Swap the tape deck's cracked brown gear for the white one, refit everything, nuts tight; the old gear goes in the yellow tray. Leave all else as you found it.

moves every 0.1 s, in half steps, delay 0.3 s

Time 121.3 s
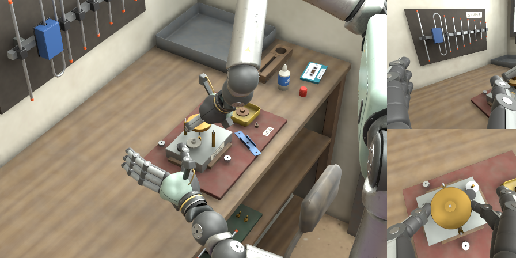C541 R501784586462580547577500563059t500460645i523578645m500537646r477578645e536670598 L475757524449486585582524553126t500576645i523426647m500426647r477426647e581789448

R502502500
R504506501
R504508501
R502510500
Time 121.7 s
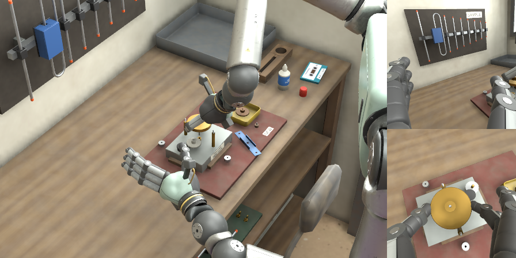C541 R501784586462580547577500563059t500460645i523578645m500537646r477578645e536670598 L475757524449486585582524553126t500576645i523426647m500426647r477426647e582788448

R502512499
R502512499
R502514499
R502514500
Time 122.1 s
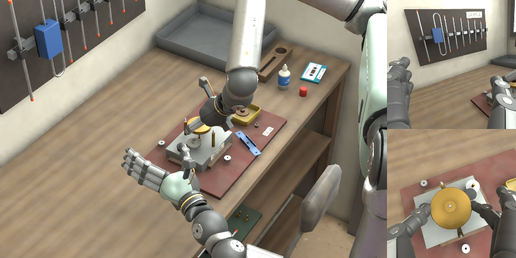C541 R501787586462580547577500563059t500460645i523578645m500537646r477578645e535672598 L475757524449486585582524553126t500576645i523426647m500426647r477426647e582788448

R502512500
R502510500
R504510499
R504508499
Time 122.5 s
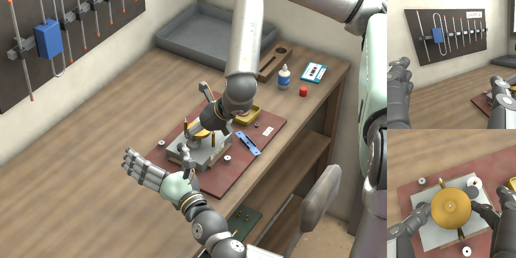C541 R501790586462580547577500563059t500460645i523578645m500537646r477578645e534675597 L475757524449486585582524553126t500576645i523426647m500426647r477426647e582788448

R502502500
hold
hold
R502500500t500512499m500482497
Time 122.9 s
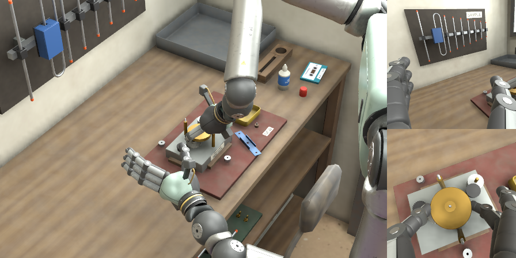C541 R501793586462580547577500563059t500460645i523578645m500537646r477578645e533677597 L475757524449486585582524553126t500576645i523426647m500426647r477426647e582788448

Rt500500501m500499500
Rt500499500m500501500
hold
R502494500t500497500m500504500
R502482500t500494500i500506497m500507500r500506497
R502468500t500492500i500514492m500509500r500514492
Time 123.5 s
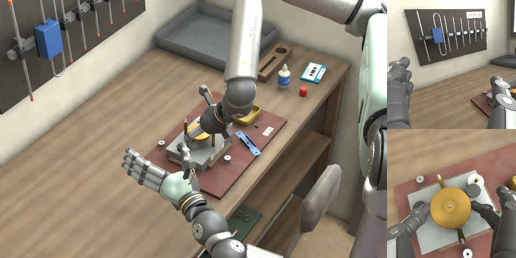C541 R501793586462580547577500563063t500457645i523578645m500538646r477578645e533677597 L475757524449486585582524553126t500576645i523426647m500426647r477426647e581788448

R504462501t500494500i500517490m500506500r500516491
R514456503500502500500t500493499i500519486m500494500r500519487
R532446505498508500500t500498500i500513490m500488500r500513490e523450505
R560452508496512499500t500503500m500488500e527438490
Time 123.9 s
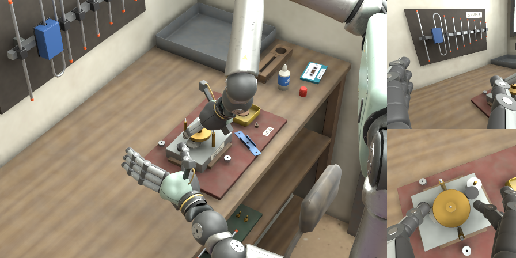C541 R501787586462580547577500563077t500451645i523589639m500546647r477589639e535673598 L475757524449486585582524553126t500576645i523426647m500426647r477426647e581788448

R588474512496516499500t500509500m500489500e519454490
R599504515496518499500t500512500m500490500e503490495
R597534514496516499500t500511500m500489500e485524492
R585556514496514499500t500509500m500495500e471548483
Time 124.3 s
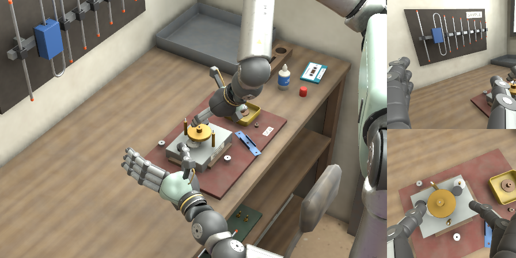C541 R510778587465581547581501558068t500450645i523602630m500536647r477601630e539664598 L475757524449486585582524553126t500576645i523426647m500426647r477426647e581789448

R566570509496512499500t500510500m500495500e464564477
R546568505498508500500t500511500m500497500
R528552502t500512500
R514530501500502500500t500502499m500497499
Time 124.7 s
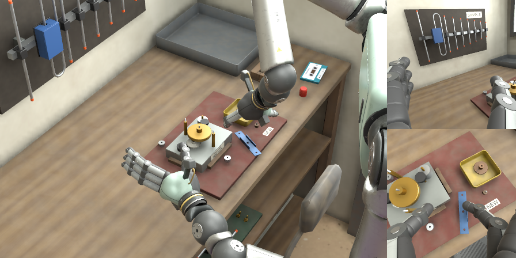C541 R531789590471583548588503548046t500462645i523602629m500526647r477602629e535671594 L475757524449486585582524553126t500576645i523426647m500426647r477426647e581788448

R506512499t500508498i500497503m500486496r500497503
Rt500503499i500501500m500499500r500501500
Rt500505500m500502501
Rt500503500i500501499m500501501r500500499
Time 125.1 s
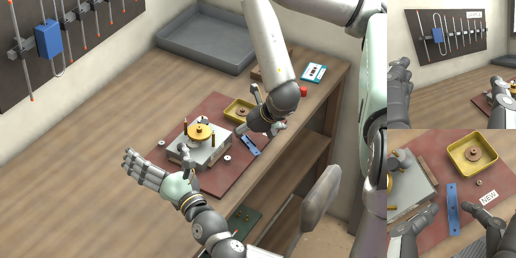C541 R535797591472583549589503546034t500470645i523602629m500522646r477602629e531679591 L475757524449486585582524553126t500576645i523426647m500426647r477426647e581788448

R501502502t500502501m500504501r500501499
R503512503498498500500i500501499
R504520501
R502522500i500502498
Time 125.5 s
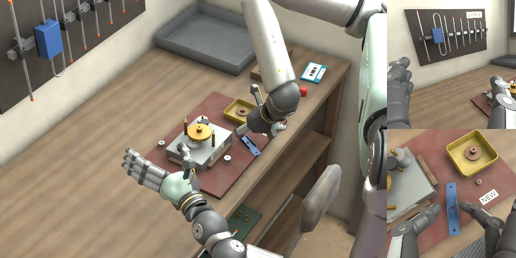C541 R535797591472583549589503546027t500475644i523602630m500520646r477600631e531679591 L475757524449486585582524553126t500576645i523426647m500426647r477426647e582788448

R502522500
R502520500
R502516499t500504500m500496500r500501499
R502510500t500506500i500502498m500495500
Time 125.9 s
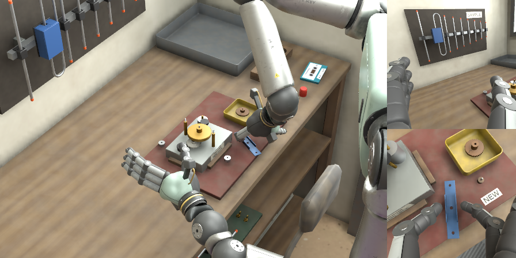C541 R535802591472583548588503547029t500475645i523601631m500522647r477602630e530683591 L475757524449486585582524553126t500576645i523426647m500426647r477426647e581788448

Rm500495500
Rt500506500m500495500
Rt500506500m500495500
Rt500501500m500498500
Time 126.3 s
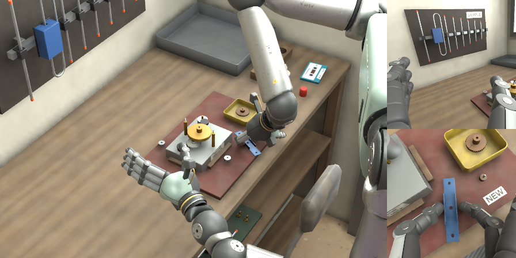C541 R535804591472583548588503547023t500479645i523601631m500520647r477601631e529686590 L475757524449486585582524553126t500576645i523426647m500426647r477426647e581788448

Rt500504498i500502498m500493498r500501499
R500498500t500508496i500499501m500487495r500498502
R502492500t500511495i500495504m500483493r500495504
R500476500500498500500t500509497i500493506m500486495r500492506
R498454500500494500500t500505498i500492506m500491497r500492506
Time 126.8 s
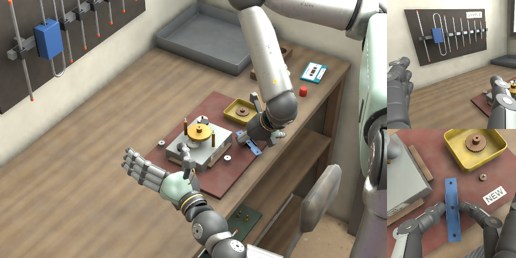C541 R535804591472583548588503547019t500482646i523600631m500518647r477601631e529686591 L475757524449486585582524553126t500576645i523426647m500426647r477426647e581788448

R486436499500488500500t500504499m500493498r500493505
R470424495500482500500r500494504
R454424495500478498500t500505498i500498502m500491497e542418540
R438434494500474498500t500507497i500497502m500489496r500496502
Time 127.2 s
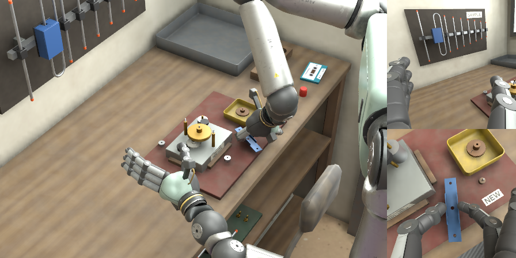C541 R535799591471583547587503549017t500483645i523594636m500517646r477594637e531681592 L475757524449486585582524553126t500576645i523426647m500426647r477426647e581788448

R426448491502470500500t500508497m500488495r500496502
R420464490502468500500t500509497i500499501m500486495r500495502
R420478490502468500500m500485494r500495503
R426488491503472503500t500510496m500484494r500494503e511514542
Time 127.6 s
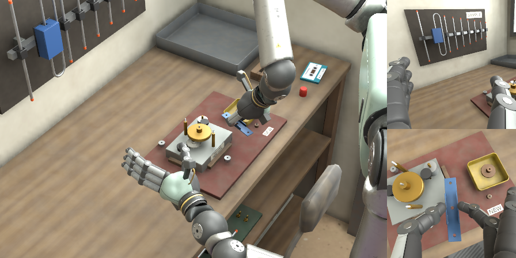C541 R522783589464583541577501564017t500482645i523589640m500517646r477587641e541663603 L475757524449486585582524553126t500576645i523426647m500426647r477426647e581788448

R442496493503478503500r500495502e504528538
R462502495501484502500r500497501
R482502498501490502500t500508497m500487495r500498501
R494500499t500505498m500492497
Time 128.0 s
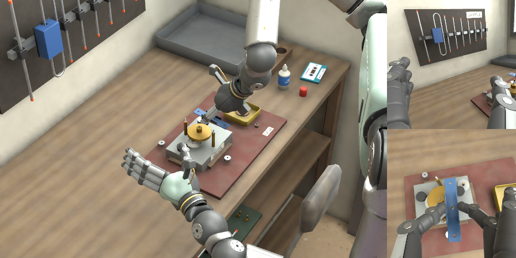C541 R507779587456583535562500578017t500482645i523588640m500517646r477582643e544663609 L475757524449486585582524553126t500576645i523426647m500426647r477426647e581788448

Rt500504499i500501499m500494498r500501499
R502498500i500502499r500503498
Rm500493498r500505498
R502500499498500500500i500500499
